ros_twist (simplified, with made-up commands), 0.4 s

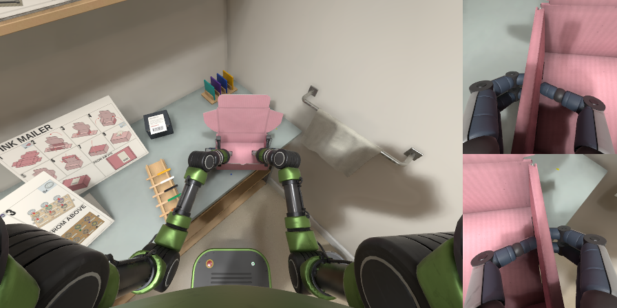R 596 -167 29, 64 -17 -75, -10 -99 14, 4, tips 0 -11 126, 12 10 130, -12 10 130. L 598 63 26, 67 12 -74, 4 -99 -12, 5, tips 0 8 126, 12 -15 131, -12 -14 130. Base. Head 0 58. Camera 102 0 800, 53 0 -85, 0 -100 0

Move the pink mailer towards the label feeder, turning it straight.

right_twist: {linear: {x: -0.001, y: 0.004, z: 0.002}, angular: {x: 0.00, y: 0.00, z: 0.00}}
right_gripper: {position: 0.000}
right_thumb: {thumb_x: 0.000, thumb_y: 0.000, thumb_z: 0.000}
right_index: {index_x: 0.000, index_y: 0.000, index_z: 0.000}
right_middle: {middle_x: 0.000, middle_y: 0.000, middle_z: 0.000}
left_twist: {linear: {x: -0.001, y: 0.004, z: 0.000}, angular: {x: 0.00, y: 0.00, z: 0.00}}
left_gripper: {position: 0.000}
left_thumb: {thumb_x: 0.000, thumb_y: 0.000, thumb_z: 0.000}
left_index: {index_x: 0.000, index_y: 0.003, index_z: -0.002}
left_middle: {middle_x: 0.000, middle_y: 0.000, middle_z: 0.000}
cmd_vel: {linear: {x: 0.028, y: -0.054}, angular: {z: 0.157}}
head: {pan: 0.00, tilt: 0.00}
